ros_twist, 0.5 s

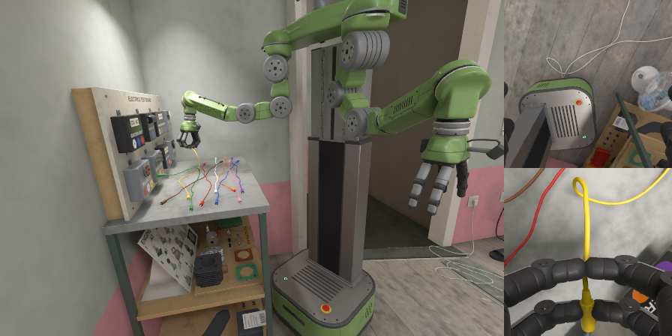R 407 -557 980, 18 -2 -98, 97 19 17, 0, tips 18 -8 130, 18 5 130, -18 9 129, -18 -11 129. L 240 478 951, 0 0 -100, 99 -14 0, 126, tips 18 74 147, 18 -74 147, -18 -74 147, -18 74 147. Base. Camera 876 598 1199, -58 -76 -28, -78 62 -7

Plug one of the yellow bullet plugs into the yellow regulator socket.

right_twist: {linear: {x: 0.124, y: 0.229, z: -0.002}, angular: {x: -0.10, y: -0.22, z: 0.81}}
right_gripper: {position: 0.000}
right_thumb: {thumb_x: 0.000, thumb_y: 0.000, thumb_z: 0.000}
right_index: {index_x: 0.000, index_y: 0.000, index_z: 0.000}
right_middle: {middle_x: 0.000, middle_y: 0.000, middle_z: 0.000}
right_ring: {ring_x: 0.000, ring_y: 0.000, ring_z: 0.000}
left_twist: {linear: {x: 0.000, y: 0.001, z: -0.001}, angular: {x: 0.00, y: 0.00, z: 0.00}}
left_gripper: {position: 0.126}
left_thumb: {thumb_x: 0.000, thumb_y: 0.000, thumb_z: 0.000}
left_index: {index_x: 0.000, index_y: 0.000, index_z: 0.000}
left_middle: {middle_x: 0.000, middle_y: 0.000, middle_z: 0.000}
left_ring: {ring_x: 0.000, ring_y: 0.000, ring_z: 0.000}
cmd_vel: {linear: {x: 0.000, y: 0.000}, angular: {z: 0.000}}
